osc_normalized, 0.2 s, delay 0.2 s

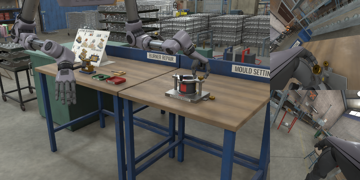R 282 -264 142, 26 -14 -95, 87 -40 30, 96, tips 15 -12 123, 26 105 124, 5 106 125, -16 106 122, -40 102 103. L 395 412 129, 0 -1 -100, -54 -84 1, 37, tips 15 -20 124, 23 -73 125, 5 -73 125, -11 -40 66, -27 -38 60. Base. Camera 1282 -689 552, -75 57 -33, 61 79 -4

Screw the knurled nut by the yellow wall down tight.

[0.000, 0.000, 0.000, 0.000, 0.000, 0.000, -1.00, 0.000, 0.000, 0.000, 0.000, 0.000, 0.000, 0.000, 0.000, 0.000, 0.000, 0.000, 0.000, 0.000, 0.000, 0.000, 0.002, -0.006, 0.000, 0.003, -0.002, 0.560, 0.23, 0.000, 0.000, 0.000, 0.000, 0.000, 0.000, 0.000, 0.000, 0.000, 0.000, 0.000, 0.000, 0.000, 0.000, 0.000, 0.000, 0.000, 0.000]
